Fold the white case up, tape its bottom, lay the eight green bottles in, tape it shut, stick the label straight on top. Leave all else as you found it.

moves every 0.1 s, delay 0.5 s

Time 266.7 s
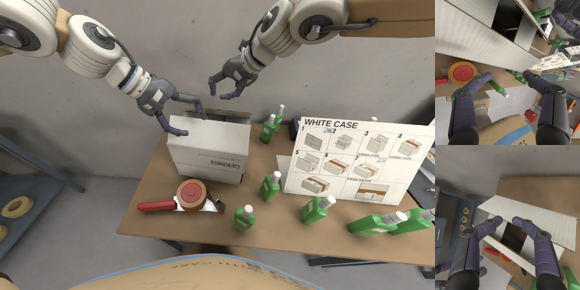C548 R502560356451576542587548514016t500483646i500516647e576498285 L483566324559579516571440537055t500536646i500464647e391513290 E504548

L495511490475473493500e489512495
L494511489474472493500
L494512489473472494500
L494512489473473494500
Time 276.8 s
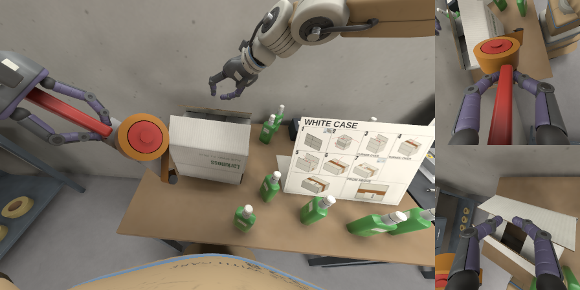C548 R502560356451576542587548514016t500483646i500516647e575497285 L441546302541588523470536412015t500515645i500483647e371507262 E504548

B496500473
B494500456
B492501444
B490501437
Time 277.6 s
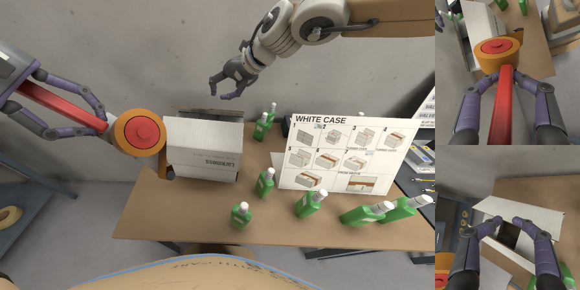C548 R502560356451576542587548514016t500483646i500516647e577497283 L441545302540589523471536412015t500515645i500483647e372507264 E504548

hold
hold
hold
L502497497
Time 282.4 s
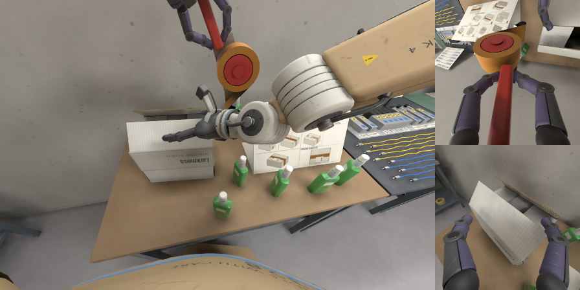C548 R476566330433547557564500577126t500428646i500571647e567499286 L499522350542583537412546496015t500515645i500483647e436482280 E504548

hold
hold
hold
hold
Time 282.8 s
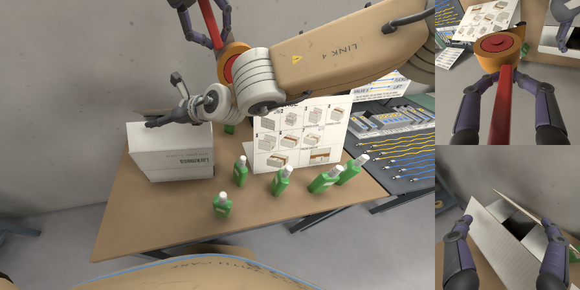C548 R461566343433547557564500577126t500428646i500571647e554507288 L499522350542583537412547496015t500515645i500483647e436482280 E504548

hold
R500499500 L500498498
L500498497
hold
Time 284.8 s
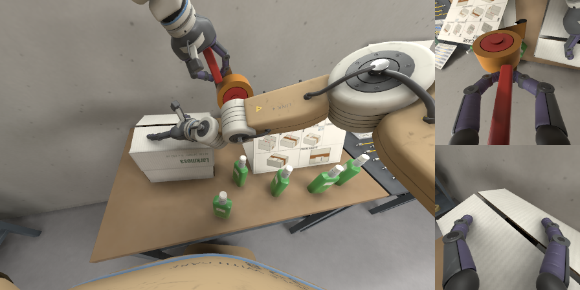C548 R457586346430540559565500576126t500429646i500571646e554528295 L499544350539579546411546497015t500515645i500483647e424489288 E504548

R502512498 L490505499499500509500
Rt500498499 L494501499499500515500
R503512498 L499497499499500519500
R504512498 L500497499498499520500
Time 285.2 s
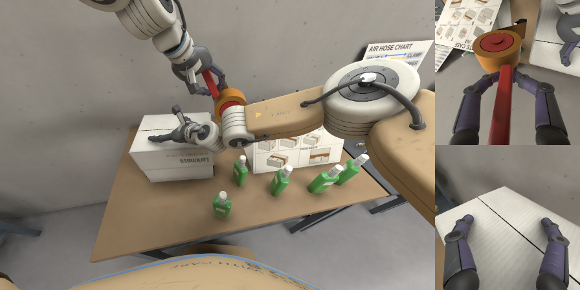C548 R457588347430539560565500576125t500430647i500571647e554530296 L495555349539579547411546497015t500515645i500483647e419493291 E504548

Rt500498500 L501496499498499521500
R504512497i500501499 L501494499499499520500t500467481i500543469
L501489499500499514500i500541471
L499483499
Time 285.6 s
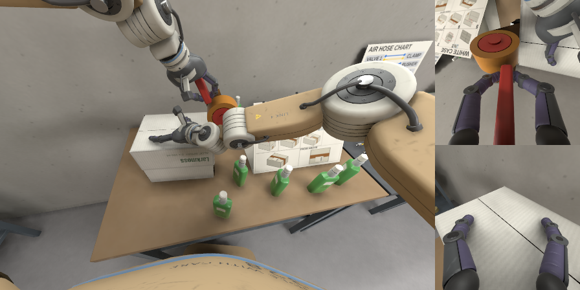C548 R457588347430538561566500576125t500429646i500571647e554531296 L491558349527585546405532497015t500516646i500484646e428490290 E504548

Ri500504498 L496480498
Rt500501500i500505498 L495480498t500464479i500541472
L496487498
Rt500501500i500505499 L497494499
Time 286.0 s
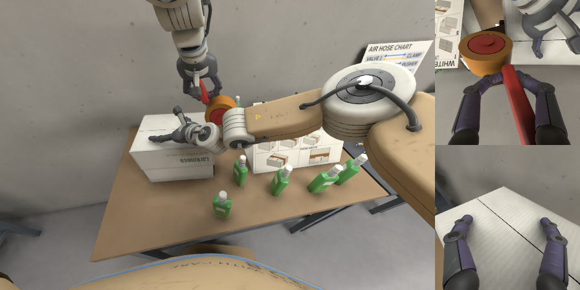C548 R457588348430538561566500575125t500427646i500568648e554531296 L492556349504590543400506496016t500519647i500487643e446488286 E504548

Rt500501500i500506499
Li500541473
Rt500501500 L496497498
Rt500501500i500506498 L496492499500500501500e502496495
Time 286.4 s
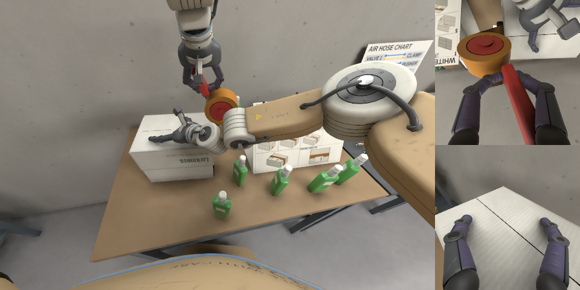C548 R457588347430538560565500576125t500427646i500569647e554531296 L492549349503590544400505495016t500519647i500486643e447486283 E504548

Ri500507498 L496486499500500498500e496494495
R502512498 L494486499501500492500e477494500
Rt500501501i500507497 L492489498501501486500t500464478i500540474e457497505
R501511498t500501501i500507497 L489490498501501482500e446501507
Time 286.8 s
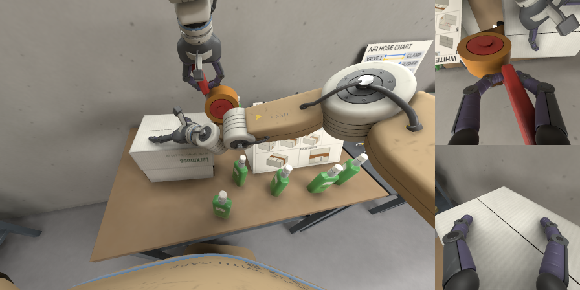C548 R457588347430538561565500576125t500428646i500569647e554531296 L492549349502590544400505495016t500519647i500486643e448486283 E504548

R501510498i500507497 L487489498502500480500e441506506
R500508498 L480491497502500480500e437512503
R500507498 L474494496501500482500t500467481i500544470e436517500
R501505498 L471499496501501488500e448516497
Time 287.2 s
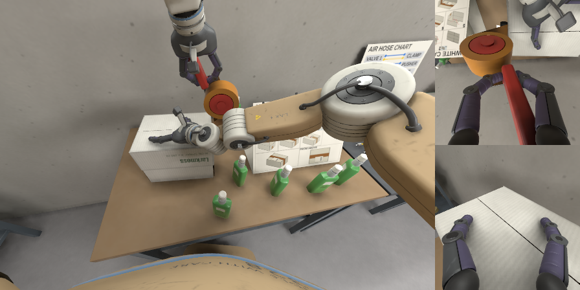C548 R457588347430538560565500576125t500429646i500570647e554531296 L490545350514588545402518495015t500518647i500486644e438484283 E504548

R501503498 L474504496t500469482i500546468e466511496
R501500497 L480505496499500501500e483505496
R502497495t500498499 L485503496499500503500e493501497
R503495488 L489501497
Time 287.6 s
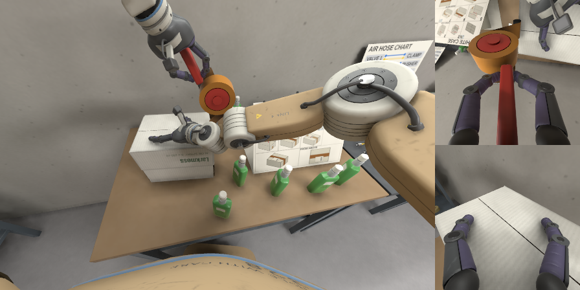C548 R457588347430539559565500576125t500430647i500571646e554530296 L483542349537580547410544496015t500515645i500483646e412488284 E504548

R504494480t500498499i500499500 L490500497500500502500
R506496472i500496502 L490500497
R507497467i500495502 L490500497
R507498464 L489500497
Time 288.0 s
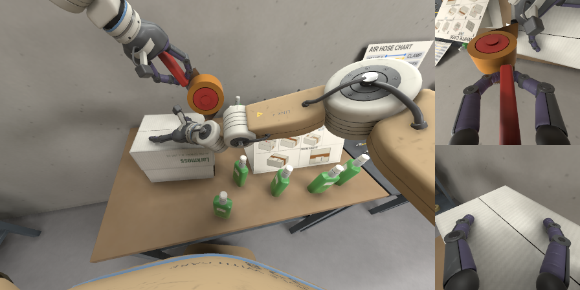C548 R457587346430540559564501576126t500430647i500576645e555529295 L474543348539579547411546496015t500515645i500484646e403491282 E504548

R507499465 L487500498
R506500470t500501500 L485499498t500468481i500544470
R505502476 L482499497
R503504484 L478499497
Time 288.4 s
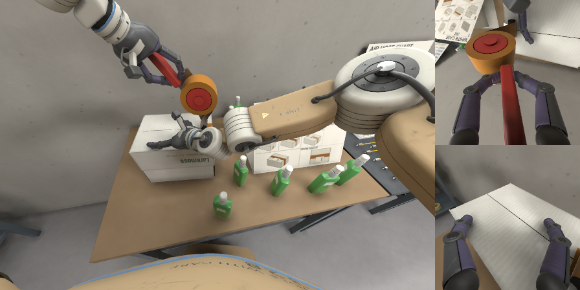C548 R459586335430541559564500576126t500428646i500573646e557526295 L469544347539579547411545497015t500516645i500484645e399491280 E504548

R501506492 L475499496
L471499496
L469499496e483505488
Ri500498501 L467499497e484505487
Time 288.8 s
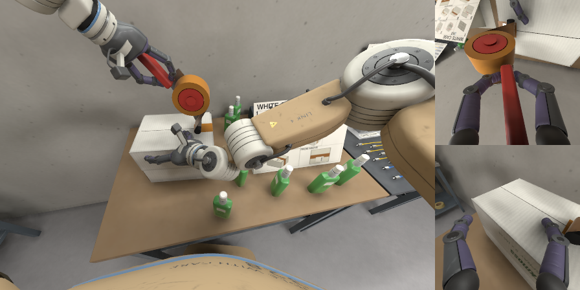C548 R462587323430541559565500576126t500429646i500572646e558525295 L463544347539579547411545496015t500516645i500484645e394493278 E504548

L467499496
L466499496
Ri500497501 L466499496
L466498496
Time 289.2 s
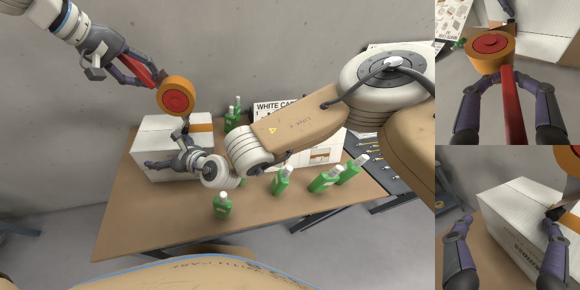C548 R462588322430540559565499576126t500429646i500573646e557525295 L451544346539579547411545496015t500516645i500484645e386496274 E504548

L467498496
R501502498 L468499496
R501503498i500497501 L470499496
R501504498 L473499497e495502492
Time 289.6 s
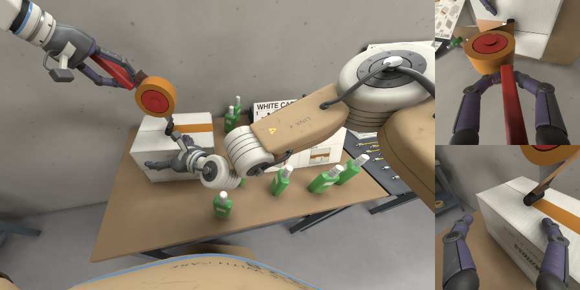C548 R462588322431540560565498576126t500429646i500572646e557525296 L436544345539579547411546497015t500516645i500484645e378501268 E504548

L478499497
R502505499i500496501 L482499497
R502505499 L484499498500500500500
R501506498i500496501 L485499498500500496500
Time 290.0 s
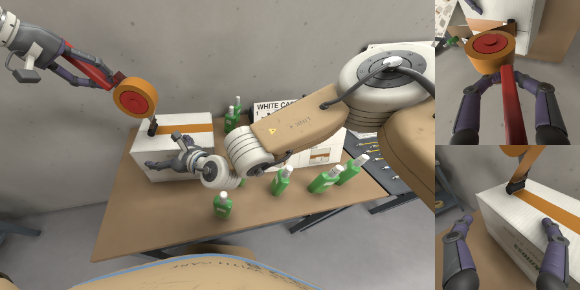C548 R462588322431540560565498576126t500429646i500572646e557526296 L422544343539579547411546497015t500516645i500484645e373505263 E504548

R501507498 L484500498501500492500
L480501498501500486500
R501508498 L476503497501500482500
Ri500495502 L472509497502500480500i500546467
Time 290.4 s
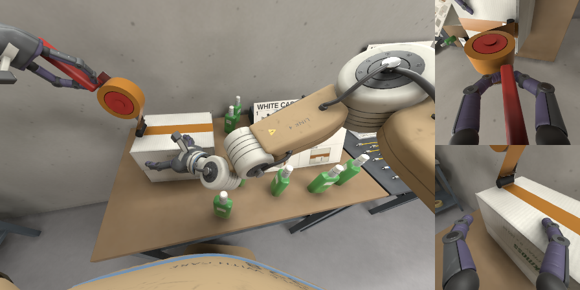C548 R462588322431540560565497576126t500429646i500571646e557526296 L413544343539579547411546497015t500516645i500484645e371506260 E504548

R502509498 L472516496502500480500
L476524497502499480500
R502510498i500494503 L483528498502499481500t500471483i500547466
Ri500493503 L488526498502500480500
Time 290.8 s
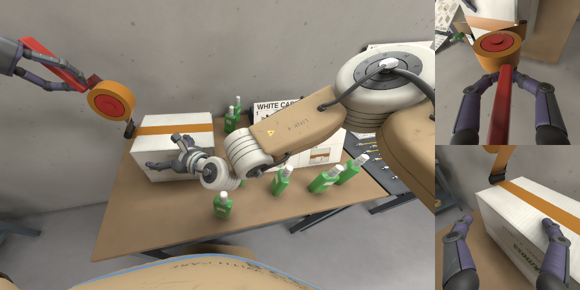C548 R462589322431539561565495576126t500429646i500572646e557526296 L405545342553570547421562497015t500514644i500482647e366514257 E504548

R502511498 L491520498502500479500
L494513500502499479500
R502510498i500492503 L495509501502499479500
L497506502502500482500t500472485
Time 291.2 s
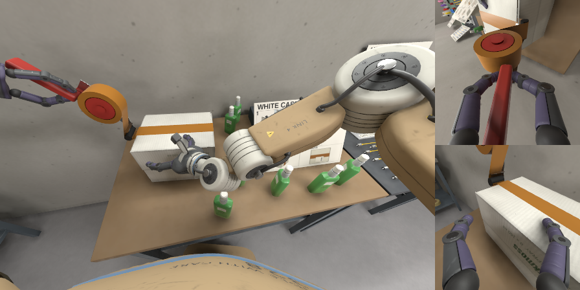C548 R462589323431539561564494576126t500429646i500573646e557526296 L395555342570551549442581499015t500514644i500482647e362528253 E504548

R501510498i500491503 L500502503502500485500
L500499506502499486500t500475487i500549464
R500510498i500490503 L502499502501499488500
L506499495501500491500
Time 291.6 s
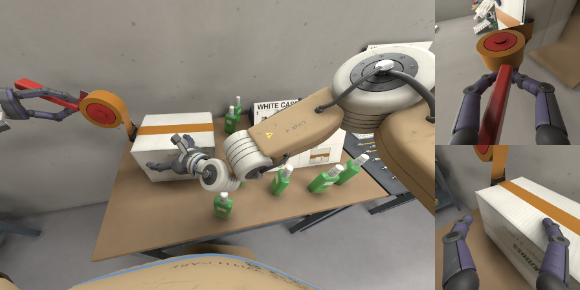C548 R462589323431538562564493576126t500429646i500573646e556526296 L392562343582528550467595501015t500512643i500481648e361536250 E504548

Lt500477489i500551462
Ri500488504
Ri500487504
R501509497i500486504 L508494498
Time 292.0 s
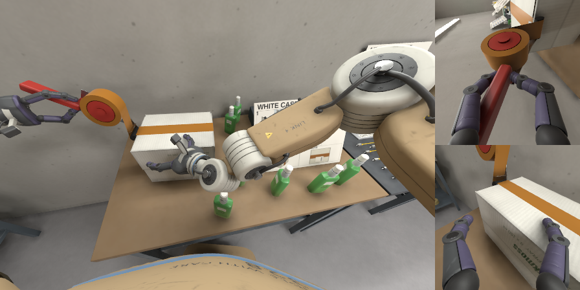C548 R462589323432538562565493576126t500429646i500574646e556526296 L390564345585513551483599502014t500511642i500480649e361540254 E504548

hold
R500509497i500485505 L508495498t500478490i500551461
L508499499
Ri500484505 L508503499
L508507499
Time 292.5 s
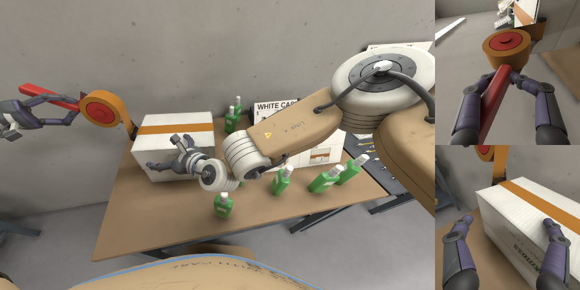C548 R462589323432539562565493576126t500429646i500574645e556526296 L390564344586510551486599503014t500510642i500480649e362542254 E504548

Ri500483505 L507509499t500479491i500551460
Ri500482505 L507510499
L508509500
Ri500481505 L511500502500500500500
L513491503500500502500
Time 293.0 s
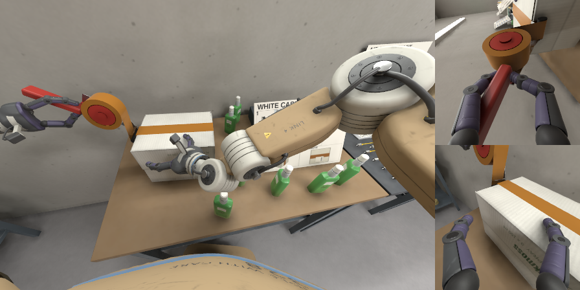C548 R462589323432539562565493576126t500429646i500574646e556526296 L390568344586510551486599503014t500511642i500480649e362543255 E504548

R500509496 L514488500500500504500
Ri500480505 L513489500500499504500t500479492i500551459
L512488499500499504500
L514488497499500505500
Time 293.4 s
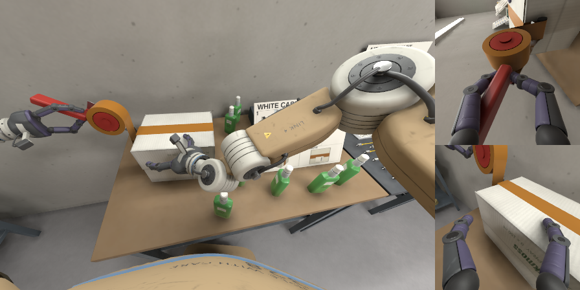C548 R462589323432539562565493576126t500429646i500574646e556526296 L390573344586512550485599503015t500511642i500480649e363545257 E504548

Ri500479505 L519486497499500508500
Ri500479506 L524483497498500512500i500551458
Ri500478506 L524483496498501515500
R501510496 L521485495498501515500
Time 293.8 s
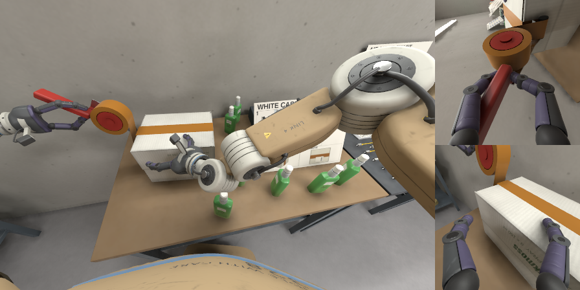C548 R462589323432539562565493576126t500429646i500573646e555526296 L393570345584519551476597502015t500511643i500480649e361538253 E504548

Ri500478506 L514490494498501514500
R502509497i500478505 L506494493499500513500
R502508497i500478505 L497498493499500512500
R502505497i500478505 L490499494499501512500e501496506
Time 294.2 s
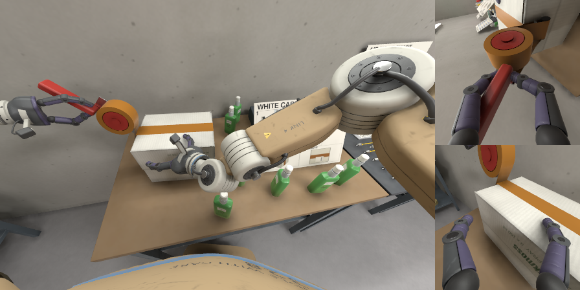C548 R462589323432539562565493575126t500429646i500573646e555526296 L400566345579535551459591501015t500512643i500480649e360535250 E504548

R501504496 L483494495499501511500t500473487i500549458
R499502496i500481504 L480488496499500509500t500471485i500547460
R499501496 L480473496t500469484i500545463
R499500496i500483504 L483462496
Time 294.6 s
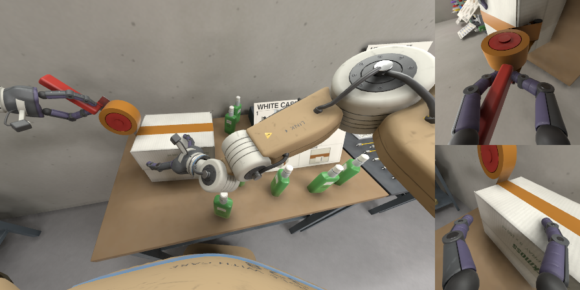C548 R462589323432539562565493576125t500429646i500570647e556526296 L401564343570552550441581499015t500515645i500483647e361532250 E504548

R499500496i500484503 L487454497499501501500
Ri500486503 L492456497499501502500
Ri500488502 L498469498500500502500
Ri500490502 L501486498
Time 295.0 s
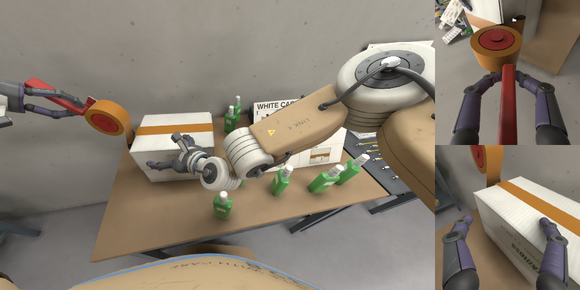C548 R463588323432540561565495576122t500429646i500568648e557525295 L393560341563561549431573498015t500518647i500486645e361528252 E504548

R499502497i500492502 Lt500468483i500544465
Ri500493502 L501497497
Ri500494502 L502497497500500499500
Ri500495502 L502497498
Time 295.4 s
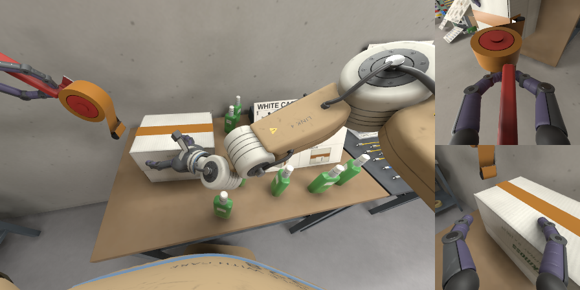C548 R462588322431540561565497576119t500429646i500565648e557525295 L388545341562562549430571498015t500518647i500486645e366517257 E504548

R500501498i500495501
R500495498i500496501
R501487498i500497501
R506477495i500501500
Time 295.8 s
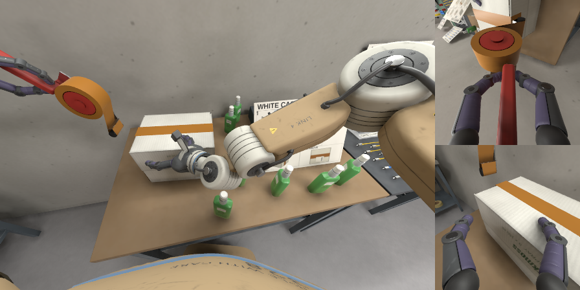C548 R462588322431540560565498576120t500429646i500566648e558525295 L388545341561562549430571498015t500518647i500486645e366516257 E504548

R512471490i500506498
R519470484i500507498
R522475481
R515484487i500503499 L502498498500500499500
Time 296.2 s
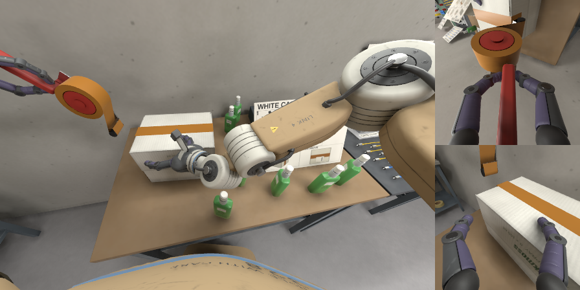C548 R462586321431541559565499576118t500429646i500563649e559524295 L389545341561562549430571498015t500518647i500486645e366516257 E504548

R506494495 Lt500467482i500543466
hold
hold
B500500501
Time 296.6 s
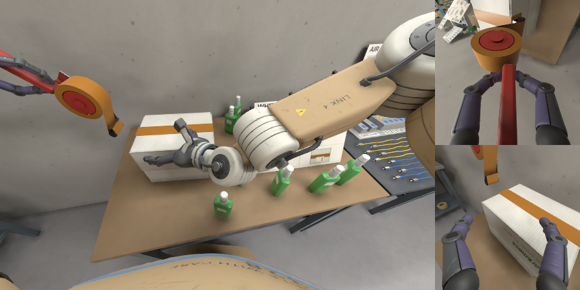C548 R469575316430540559564500577124t500429646i500570647e565515294 L389544340561562549430571498015t500518647i500486645e366516257 E504548

B499501511
B498503528
B497505543
B497506550
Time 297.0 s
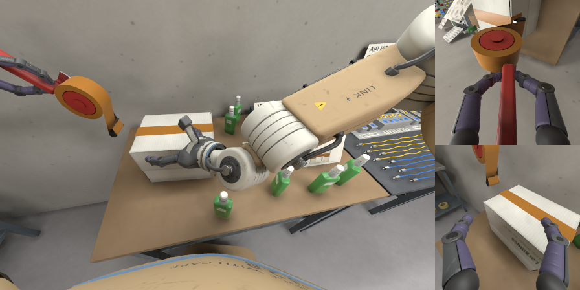C548 R470573315430541559564500576125t500429646i500571647e566514293 L389545341562562548430571498015t500518647i500486645e366516257 E504548

B497506547
B498504534
hold
Li500543467
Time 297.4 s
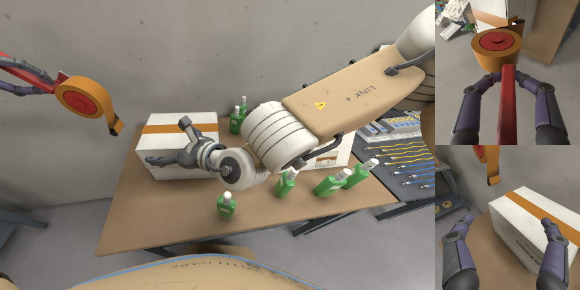C548 R470573315430541559564500576126t500429646i500571647e565514293 L388544340561562549430571498015t500518647i500486645e365516257 E504548

hold
hold
hold
L500498497
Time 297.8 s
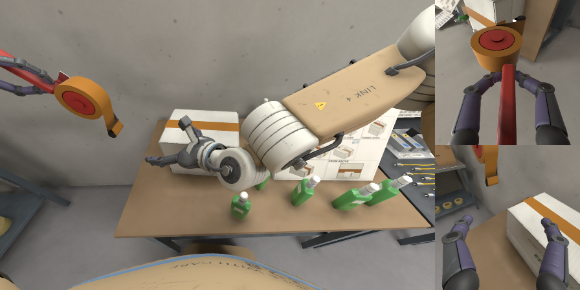C548 R471573315430541559565500576126t500429646i500571647e567514294 L389544341562562549430571498015t500518647i500486645e367516258 E504548

hold
hold
R504498499497502502500t500509501i500492500 L504499497499499500500
R505498500493505504500t500514501i500489500 L506502496498499500500
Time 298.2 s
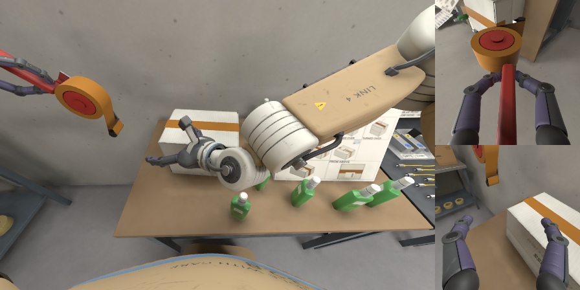C548 R470574315430541559564500576126t500429646i500571647e565514293 L389545340562562549430571498015t500518647i500486645e366516257 E504548

R508497501489507506500t500512500i500489499 L508504494496498500500t500467481i500543468
R510496502486509507500t500507499i500490499 L509506493495497500500
R511496502485510508500t500504500i500489500 L510505493495497500500
R510497502485510508500t500504500i500488500 L510505494495497500500
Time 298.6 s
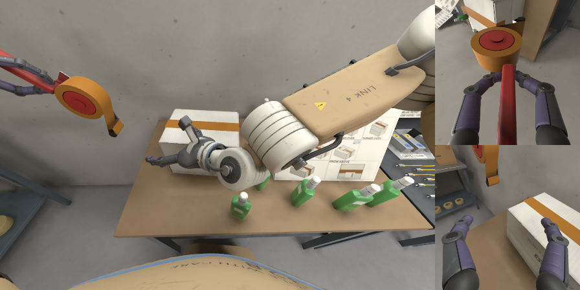C548 R470573315430541559565502576121t500431646i500569647e566514294 L389545340561563548430571497015t500518647i500486645e366516257 E504548

R510497502486510508500t500505500i500487500 L510504494494497500500
R511497502486510508500t500507500i500488500 L509504493494497499500
R511497502485511508500t500508500i500495500 L510504492495497499500
R511497503485511508500t500508500i500495500 L510504492495497500500
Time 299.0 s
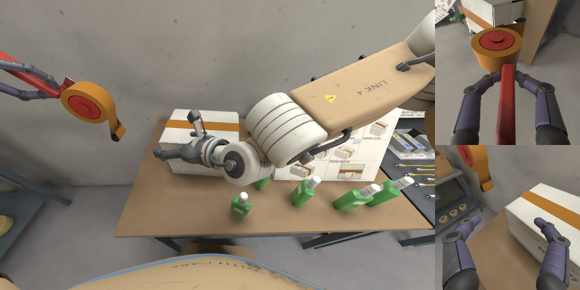C548 R474573317433545559573522565094t500444646i500554646e568514294 L392548339559566547429570490015t500517646i500486645e365518256 E504548

R510496503486511508500t500508500 L510504492495497500500
R511497503487511507500t500498500i500499500 L510503492495497499500
R512497503486512507500t500507500i500485498 L511504492495497499500
R511497502486512508500t500504500i500499500 L511504491495497499500
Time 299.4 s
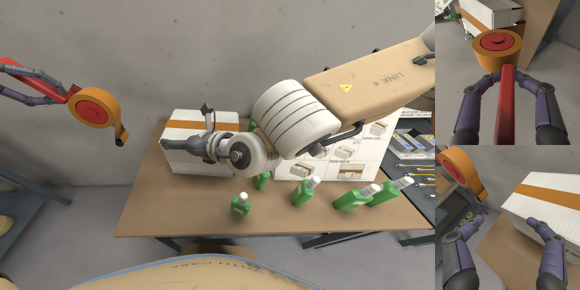C548 R478572318436550558577543547073t500452646i500541647e572514294 L395551336556570543429568481015t500517646i500486645e364520255 E504548

R511497502487512508500t500514498i500484497 L511504491495496499500
R511498503487512508500t500501500i500506501 L510504491495496499500
R511498503487512507500 L511504490495497498500
R511497503487512507500 L511504490495497498500
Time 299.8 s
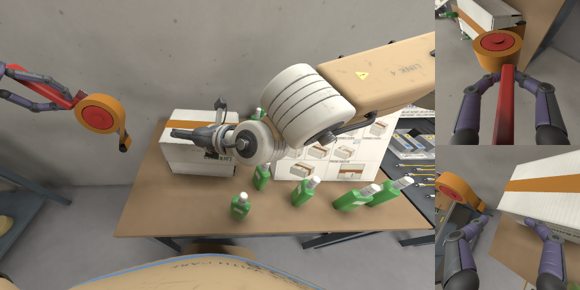C548 R482572320440556558577559523063t500456646i500536646e575514294 L399554334554574541430566472015t500517646i500486645e364521255 E504548

R511497503487512508500e506497498 L511503490495496498500
R511498503487512508500i500502500e506497498 L511503490496496498500
R511498503487513508500e505500499 L512504490496496498500
R511498503488513507500 L512504490495496497500
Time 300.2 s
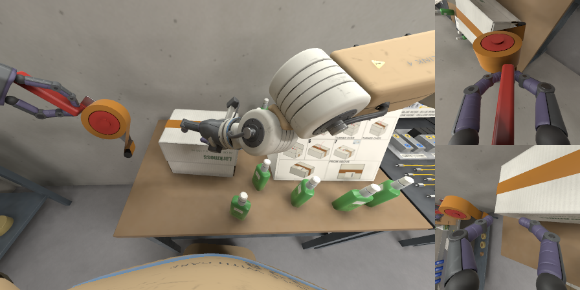C548 R486571322443560556572570497054t500463646i500533646e577514294 L403557331552577538432564464015t500517646i500485645e363522254 E504548

R511498503488513507500 L511504490495496497500
R511497503488513507500 L511504490496496497500
R511498503488514507500 L511504489496496497500
R511498503488514507500 L511504489496496497500t500467481i500543469
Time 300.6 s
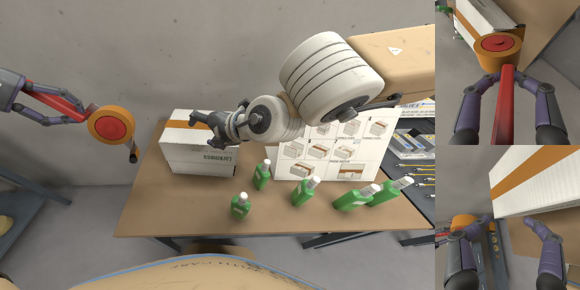C548 R491571323446564555560574472059t500462646i500538647e581513293 L407559327551578536436562456015t500517646i500485645e362524253 E504548

R511498503488514508500 L511504490496497497500
R511499504488514508500 L511504490496497497500
R511499504489514507500 L511504490496496497500
R511499503489514507500 L511504490496496496500
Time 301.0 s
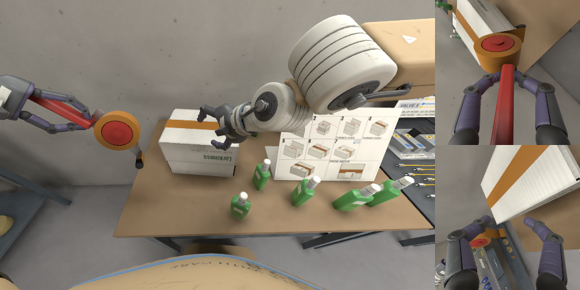C548 R495571325450569553545573448060t500462646i500538647e583513292 L412562323551579534441561447015t500517646i500485645e362526251 E504548

R510498503489514507500 L510504490496496496500
R510499503488514507500 L510504491496496496500
R511499503489514506500 L510504491497496496500
R511499503489514506500 L510504491497496496500
